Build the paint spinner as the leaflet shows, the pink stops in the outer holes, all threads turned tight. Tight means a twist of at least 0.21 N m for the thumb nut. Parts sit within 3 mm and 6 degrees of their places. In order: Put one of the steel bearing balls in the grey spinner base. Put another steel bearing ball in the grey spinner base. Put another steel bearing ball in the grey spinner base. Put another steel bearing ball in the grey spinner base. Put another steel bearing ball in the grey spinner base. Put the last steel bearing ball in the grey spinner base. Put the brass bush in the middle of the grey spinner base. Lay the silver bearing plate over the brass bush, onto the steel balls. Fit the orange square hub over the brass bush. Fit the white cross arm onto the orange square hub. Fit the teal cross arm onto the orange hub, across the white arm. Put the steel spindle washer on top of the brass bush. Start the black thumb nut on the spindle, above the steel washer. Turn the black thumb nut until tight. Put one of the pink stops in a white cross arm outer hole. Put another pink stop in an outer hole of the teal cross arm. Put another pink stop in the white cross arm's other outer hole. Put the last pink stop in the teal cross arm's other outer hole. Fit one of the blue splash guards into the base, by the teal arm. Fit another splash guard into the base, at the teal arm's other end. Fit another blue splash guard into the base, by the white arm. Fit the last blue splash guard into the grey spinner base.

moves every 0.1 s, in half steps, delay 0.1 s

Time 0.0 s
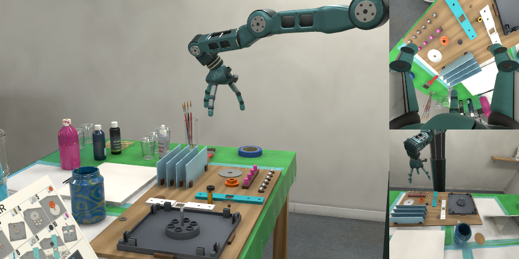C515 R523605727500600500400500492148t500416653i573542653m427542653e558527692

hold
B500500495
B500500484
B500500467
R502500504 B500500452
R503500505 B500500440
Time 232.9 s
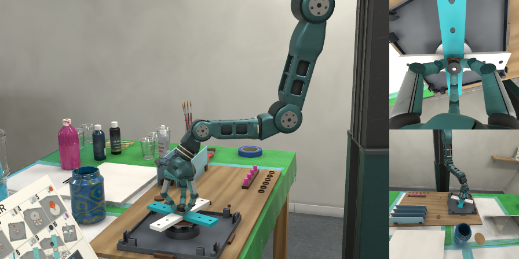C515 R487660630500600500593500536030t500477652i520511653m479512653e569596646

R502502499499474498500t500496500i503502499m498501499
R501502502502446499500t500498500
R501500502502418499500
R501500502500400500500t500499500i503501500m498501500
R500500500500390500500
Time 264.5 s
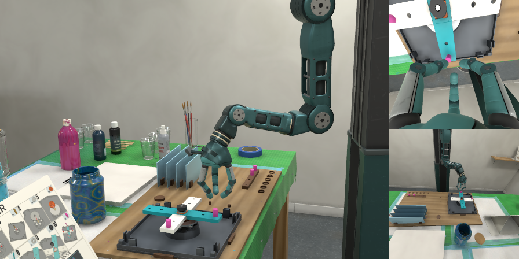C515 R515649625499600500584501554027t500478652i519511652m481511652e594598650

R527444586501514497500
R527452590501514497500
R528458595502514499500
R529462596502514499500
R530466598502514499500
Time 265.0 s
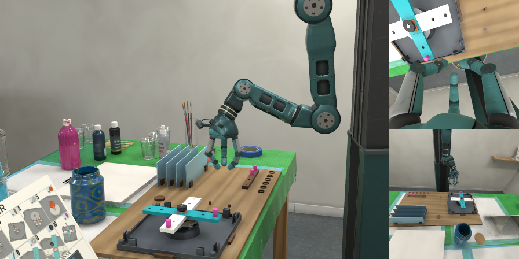C515 R523633650500600500591501542028t500478652i519511652m481511652e600597647

R530468598502514499500
R531470600502514499500
R531472602502516499500
R531476602502516499500
R531478602502514499500
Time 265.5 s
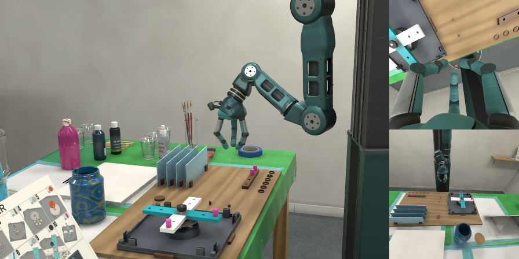C515 R531624676499600500595501530028t500478652i519511652m481511652e594598644

R531478602502514499500
R531478602500516500500
R531480602499516498500
R531482602501514497500
R531484602502514499500
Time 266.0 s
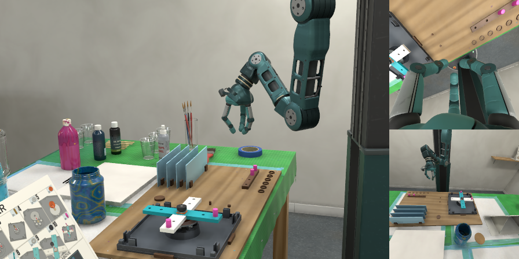C515 R539619700499600499598501518028t500478652i519511652m481511652e584598656

R531484600502514499500
R533486601502514499500
R533488601502514499500
R533490601502512499500
R533492601502512499500
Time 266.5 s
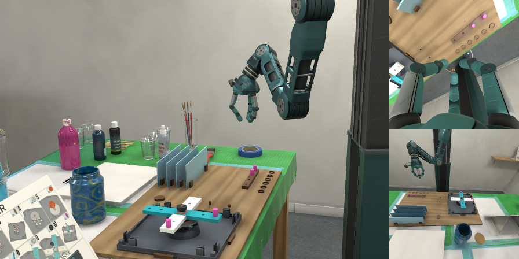C515 R548615730500600499600500504028t500478652i519511652m481511652e581593675

R531496600502512499500
R530500593502512499500
R522506572502508499500
R514512546501506502500
R506510520
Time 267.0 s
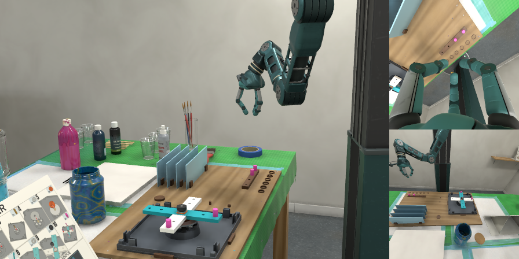C515 R556616753500600499600500495028t500478652i519511652m481511652e582586693

R502502506
R500500500502500499500
hold
R499500498
hold
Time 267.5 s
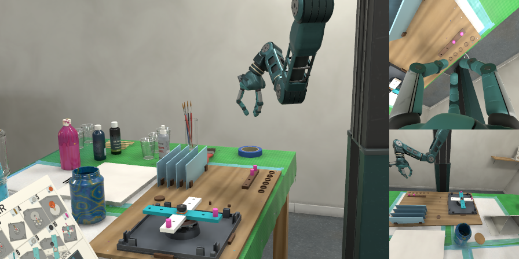C515 R556616755500600500600500494028t500478652i519511652m481511652e582585694

R500506500
R500516500e500516500
R500526500e500530500
R499536498e500540500
R500544500e501542497
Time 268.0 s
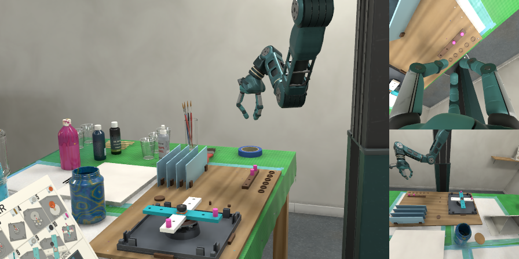C515 R556621755500600500600500493028t500478652i519511652m481511652e582588694

R500552500e501544497
R500550500e501544497
R500544500e500544500
R500544500e500544500
R500540500e500542500
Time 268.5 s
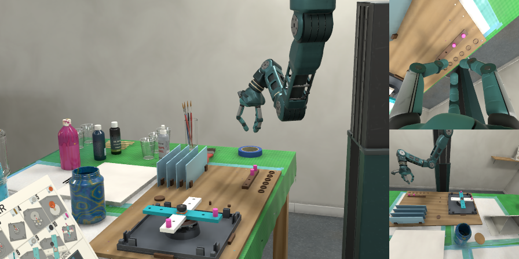C515 R556634755500600500600500494028t500478652i519511652m481511652e582600693

R502540499e500542500
R500542500e500542500
R500542500e500542500
R500540500e500542500
R500540500e500542500
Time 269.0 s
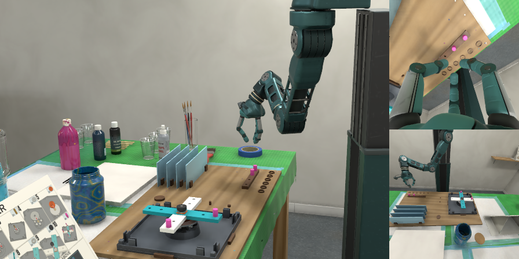C515 R556644755500600500600500494028t500478652i519511652m481511652e582611693

R500542500e500542500
R500540500e500542500
R500542500e500542500
R500540500e500542500
R499542498e500542500
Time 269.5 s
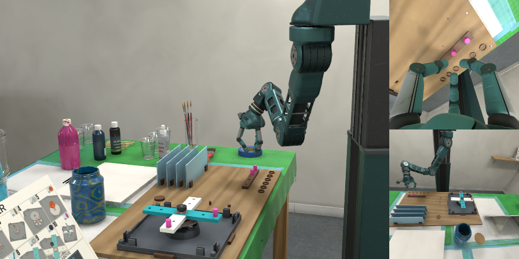C515 R556656755500600500600500494028t500478652i519511652m481511652e582622693

R500540500e500542500
R500538500e500542500
R500530500e499540503
R500520500e499530503
hold
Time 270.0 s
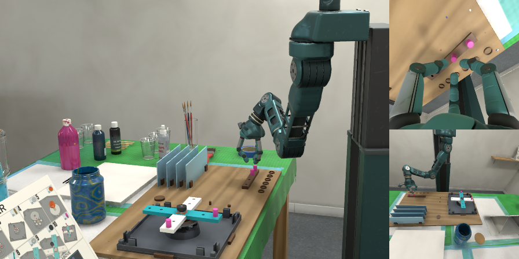C515 R556666755500600500600500493028t500478652i519511652m481511652e582633694

R500502500
hold
hold
hold
R500524500
R500544500
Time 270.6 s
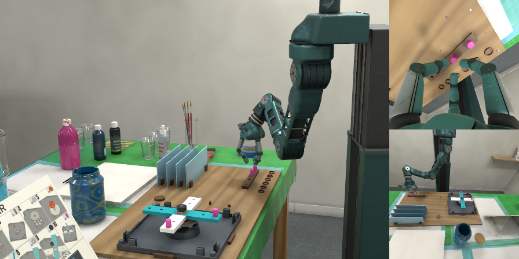C515 R556666755500600500600500494028t500478652i519511652m481511652e582635694

R501552497
R499546498
R500530500
hold
hold
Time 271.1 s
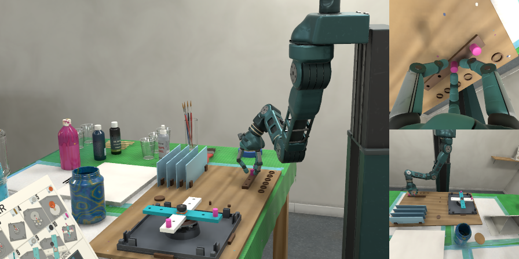C515 R556677755500600500600500493028t500478652i519511652m481511652e582637691

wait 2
R499502498t500502500i498499500m502499500
Rt500504500i496498500m504498500
hold
Rt500504500i496498500m504498500
Rt500504500i496498500m504498500
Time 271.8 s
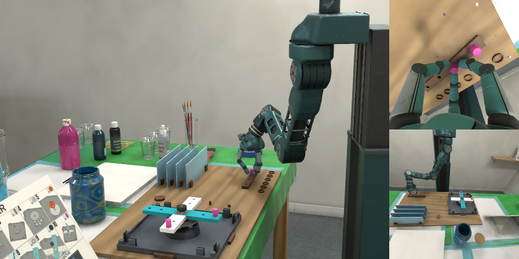C515 R556677755500600500600500494021t500481652i516509652m484509652e582637691

Rt500504500i496498500m504498500
Rt500504500i496497500m504498500
R500496500t500504500i495497500m504498500
R499476498t500503498i495497497m505497497
R493454493t500509495i488493492m512493492
